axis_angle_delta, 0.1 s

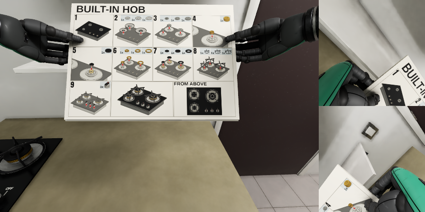R 498 -189 554, 32 93 -18, 81 -37 -46, 0, tips 15 41 124, 18 54 126, 5 53 124, -12 51 122, -28 53 110. L 501 197 551, 33 -93 -17, -81 -37 46, 0, tips 16 -40 124, 21 -54 125, 4 -51 126, -13 -50 122, -27 -57 109. Base. Camera 109 1 603, 84 -2 -54, -2 -100 0

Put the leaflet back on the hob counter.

right position: -0.1 -0.2 -0.1; rotation: -0.44 0.01 -0.90 0.2; thumb: -0.1 2.0 -0.9; index: 0.1 -1.9 -0.8; middle: 0.0 -0.3 -0.2; ring: 0.1 -0.3 -0.1; little: 0.0 -0.1 0.0
left position: -0.1 -0.3 0.0; rotation: 0.93 0.25 0.25 0.4; gripper: 0.0; thumb: -0.2 -2.0 -0.8; index: -0.1 1.3 -0.6; middle: 0.1 1.0 -0.6; ring: 0.1 0.4 -0.2; little: 0.0 -0.1 0.0
base: -0.4 -2.2 -0.1
